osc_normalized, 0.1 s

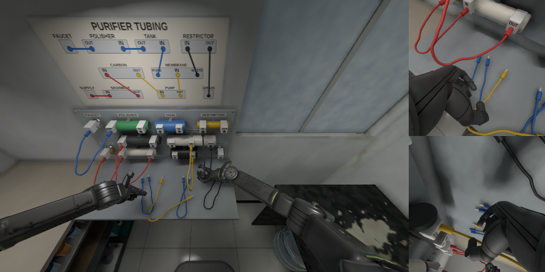R 541 40 116, 42 89 17, -7 22 -97, 15, tips 14 20 92, 14 59 92, 5 37 59, -8 34 55, -18 33 48. L 409 275 131, 18 -61 -78, -47 -75 48, 14, tips 14 -21 90, 14 -58 91, 5 -36 63, -8 -34 55, -18 -33 50. Base. Head 0 44. Camera 136 1 745, 72 0 -69, 0 -100 0

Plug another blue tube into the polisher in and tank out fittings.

[-0.093, -0.084, 0.030, -0.025, -0.028, 0.100, 0.62, 0.000, 0.000, 0.000, 0.000, 0.000, 0.000, 0.000, 0.000, 0.000, 0.000, 0.000, 0.000, 0.000, -0.001, 0.006, 0.060, 0.049, -0.108, 0.093, -0.054, 0.125, 0.65, 0.000, 0.000, 0.000, 0.000, 0.000, 0.000, 0.000, 0.000, 0.000, 0.000, 0.000, 0.000, 0.000, 0.000, 0.000, -0.003, -0.001, 0.000, 0.000, 0.000]
